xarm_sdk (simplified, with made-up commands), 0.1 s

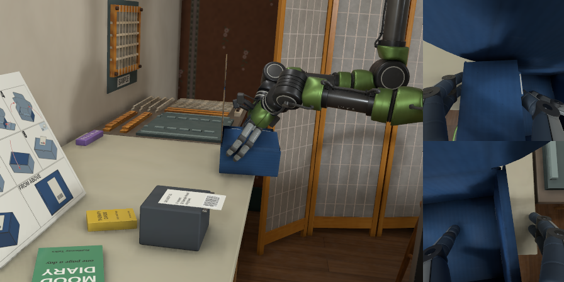R 483 -126 821, 37 -1 -93, 7 -100 4, 120, tips 0 -69 146, 12 68 147, -12 68 146. L 483 65 872, 56 -11 -82, 2 -99 14, 70, tips 0 32 146, 12 -54 146, -12 -54 146. Base. Camera 377 1386 1209, 13 -96 -24, -99 -14 6
right.set_servo_cartesian([483.0, -125.8, 820.6, 177.6, -21.6, 4.9])
right.set_gripper_position(808)
right.move_thumb(0.0, -68.7, 145.7)
right.move_index(11.5, 68.2, 146.7)
right.move_middle(-11.5, 68.3, 146.4)
left.set_servo_cartesian([483.2, 65.0, 872.0, 170.2, -33.6, 6.5])
left.set_gripper_position(468)
left.move_thumb(0.0, 32.4, 145.8)
left.move_index(11.5, -54.0, 146.5)
left.move_middle(-11.5, -54.4, 146.4)
base.move(0.0, 0.0, 0.0)

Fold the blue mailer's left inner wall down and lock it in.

right.set_servo_cartesian([482.1, -125.3, 818.1, 176.9, -21.5, 5.3])
right.set_gripper_position(811)
right.move_thumb(0.0, -69.6, 145.2)
right.move_index(11.5, 68.9, 146.9)
right.move_middle(-11.5, 69.1, 146.8)
left.set_servo_cartesian([482.8, 64.7, 872.3, 169.4, -33.5, 6.5])
left.set_gripper_position(484)
left.move_thumb(0.0, 32.1, 145.7)
left.move_index(11.5, -60.0, 142.5)
left.move_middle(-11.5, -54.3, 146.5)
base.move(0.3, 0.2, 0.0)
